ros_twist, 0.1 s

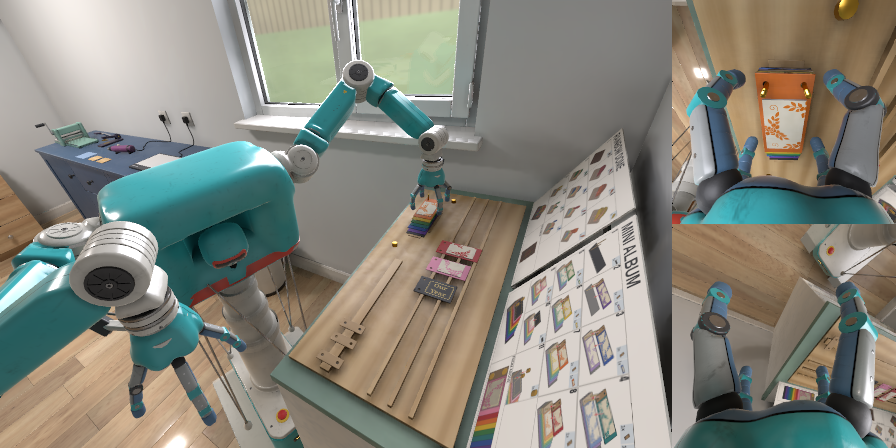R 456 -163 208, -1 -1 -100, 0 100 -1, 126, tips 0 -73 123, 72 0 123, 0 72 123, -72 0 123. L 238 627 51, -1 1 -100, 41 91 0, 104, tips 0 59 123, 59 0 124, 0 -58 124, -59 0 123. Base. Camera 814 -109 611, -70 44 -56, 60 79 -13

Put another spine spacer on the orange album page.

right_twist: {linear: {x: 0.000, y: 0.000, z: 0.000}, angular: {x: 0.00, y: 0.00, z: 0.00}}
right_gripper: {position: 0.126}
right_thumb: {thumb_x: 0.000, thumb_y: 0.000, thumb_z: 0.000}
right_index: {index_x: 0.000, index_y: 0.000, index_z: 0.000}
right_middle: {middle_x: 0.000, middle_y: 0.000, middle_z: 0.000}
right_ring: {ring_x: 0.000, ring_y: 0.000, ring_z: 0.000}
left_twist: {linear: {x: 0.012, y: -0.022, z: 0.114}, angular: {x: -0.04, y: -0.06, z: 0.09}}
left_gripper: {position: 0.109}
left_thumb: {thumb_x: 0.000, thumb_y: 0.000, thumb_z: 0.000}
left_index: {index_x: 0.000, index_y: 0.000, index_z: 0.000}
left_middle: {middle_x: 0.000, middle_y: 0.000, middle_z: 0.000}
left_ring: {ring_x: 0.000, ring_y: 0.000, ring_z: 0.000}
cmd_vel: {linear: {x: 0.000, y: 0.000}, angular: {z: 0.00}}
